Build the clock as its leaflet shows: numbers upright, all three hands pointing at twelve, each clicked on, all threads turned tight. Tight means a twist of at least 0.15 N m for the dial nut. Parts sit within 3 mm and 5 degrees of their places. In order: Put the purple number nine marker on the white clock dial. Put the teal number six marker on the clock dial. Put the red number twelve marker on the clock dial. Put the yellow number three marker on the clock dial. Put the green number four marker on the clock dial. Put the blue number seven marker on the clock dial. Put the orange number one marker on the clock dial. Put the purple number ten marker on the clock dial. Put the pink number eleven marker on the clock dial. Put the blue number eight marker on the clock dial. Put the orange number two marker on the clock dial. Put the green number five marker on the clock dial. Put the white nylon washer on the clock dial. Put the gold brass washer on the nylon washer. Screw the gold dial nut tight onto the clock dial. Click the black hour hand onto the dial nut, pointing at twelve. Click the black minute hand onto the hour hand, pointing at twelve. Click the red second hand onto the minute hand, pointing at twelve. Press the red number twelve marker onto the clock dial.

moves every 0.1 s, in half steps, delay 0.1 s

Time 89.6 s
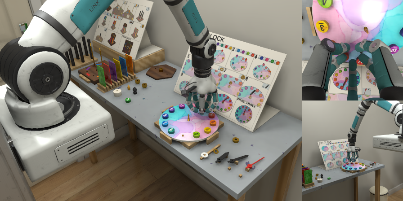C534 R533663478501600500516500599029t500478646i521493646m513518646r487518646l479493646e488519434

R415498563m501501500
R412498557l499500500
R408498554
R407498552500502502500
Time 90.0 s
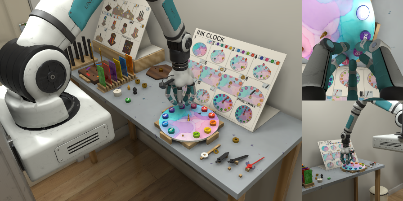C534 R514663491501600500516500599030t500477647i522493646m513519646r487518647l478493647e478518442

R407498550
R407498550
R407498550502500500500
R407498550
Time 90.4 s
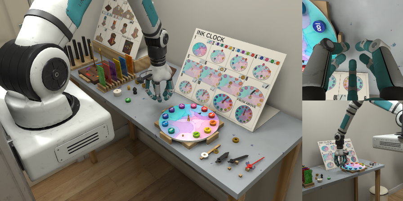C534 R493663503501600500517500599030t500477647i522493646m514519646r487518647l478493647e467518449

R407498550
R407498550
R409500550
R416508545502502502500
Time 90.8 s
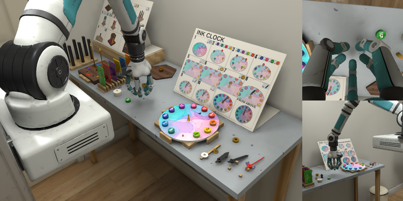C534 R473663514501600500517500599030t500477647i522493646m514519646r487518647l478493647e456520454

R427516539
R450526525
R471530513500500500500
R489520504
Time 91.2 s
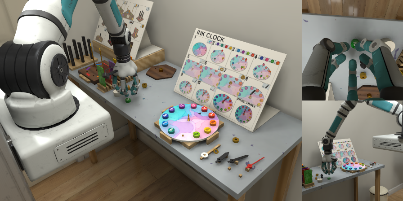C534 R462669521500600500518500598030t500477647i522493646m514519646r487518647l478493647e450525459

R496504499
hold
hold
R500512498
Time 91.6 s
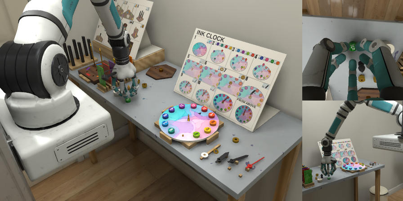C534 R461669521500600500518500598030t500477647i522493646m514519646r487518647l478493647e449526459

R500526498
R498532498
R498526498
R499520496
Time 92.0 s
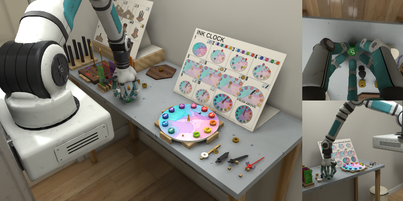C534 R461676521500600499518500598030t500477647i522493646m514519646r487518647l478493647e450531462

R500510498
R500504498
hold
hold
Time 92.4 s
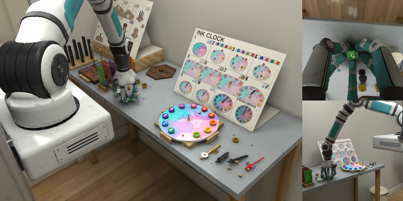C534 R461678521500600500518500598030t500477647i522493646m514519646r487518647l478493647e450532462

Rt500502500i499501500m499499500r501499500l501500500
Rt500505500i496502500m497496500r503496500l505501500
Rt500506500i492503500m495493500l508503500
Rt500505500i495501500m497496500r503496500l505502500
Ri495501500r503495500l505502500
Rt500510494i488504492m492489492r508488492l513504492
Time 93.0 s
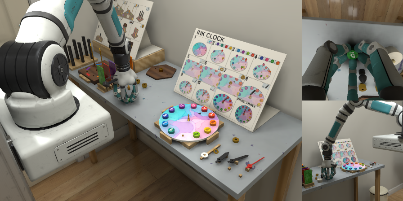C534 R461677521500600500518500598022t500481647i518494647m511516647r489516648l482494648e450532462

Rt500519488i475508482m484478482r516478482l526508482
Rt500526482i466511472m479471472r521471471l534511471
Rt500524483i467510474m480472474r520472473l533511473
Rr520473474l532511474
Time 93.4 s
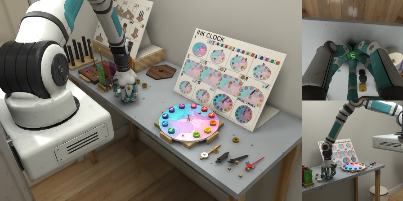C534 R461678521500600500518500598018t500483646i516495646m510514646r490514646l484495646e450532462

hold
Rl531510475
hold
R501496496
R501480496
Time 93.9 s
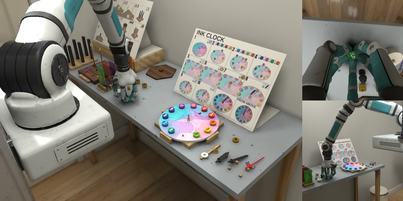C534 R461677521500600500518500598018t500483645i516495646m510514646r490514646l484495646e450532462

R503460494
R515446476502502500500
R531442455500504500500
R549456434500506500500
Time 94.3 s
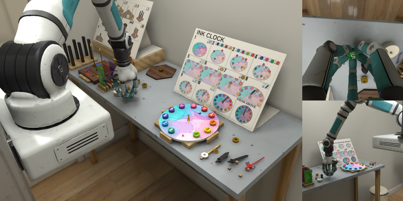C534 R464668516500600500519500598018t500483645i516495646m510514646r490514646l484495646e452522457

R560476420500508500500
R565490413500508500500
R565496413500508500500
R566498411498508500500
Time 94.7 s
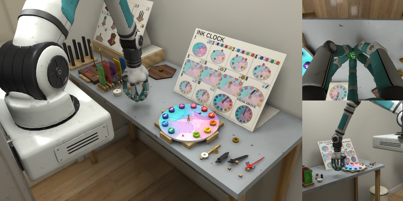C534 R478665499500600501525499597018t500483645i516495646m510514646r490514646l484495646e460514449

R566498411498508500500
R565498413500506500500
R565498413500506500500
R566498411498508500500
